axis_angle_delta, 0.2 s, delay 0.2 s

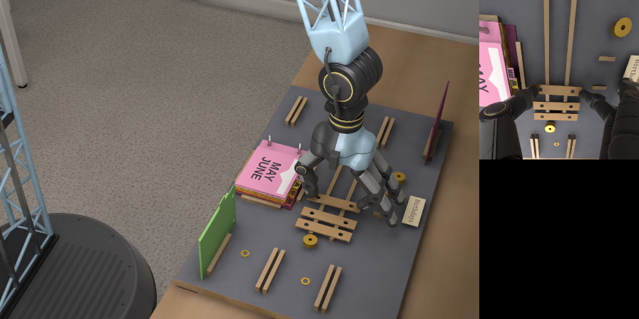R 773 -22 53, 1 0 -100, 99 -11 1, 76, tips 0 -51 176, 30 111 168, 0 48 175, -30 111 167. Camera 867 -978 1002, -21 71 -67, 96 28 -1

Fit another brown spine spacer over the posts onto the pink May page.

position: -2.5 2.3 2.9; gripper: 6.0; thumb: 0.0 0.6 0.0; index: 0.0 -0.1 0.1; middle: 0.0 -0.9 -0.1; ring: 0.0 -0.1 0.0
